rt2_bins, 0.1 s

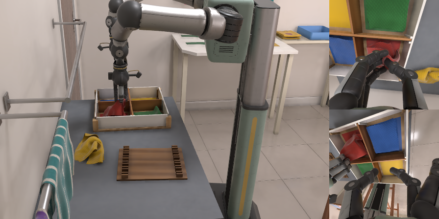R 532 -123 200, -15 20 -97, 6 -98 -21, 26, tips 0 -22 145, 23 103 129, 0 21 147, -23 103 129. L 499 69 125, 1 -5 -100, -20 98 -5, 0, tips 0 9 144, 23 1 145, 0 -9 147, -23 1 145. Base. Camera 241 1535 800, 3 -90 -44, -100 -5 3

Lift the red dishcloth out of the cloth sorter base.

0 128 128 128 128 128 128 202 128 128 128 128 128 128 128 128 128 128 128 128 129 128 132 128 128 128 255 128 128 128 128 128 128 128 128 128 128 128 128 128 128 128
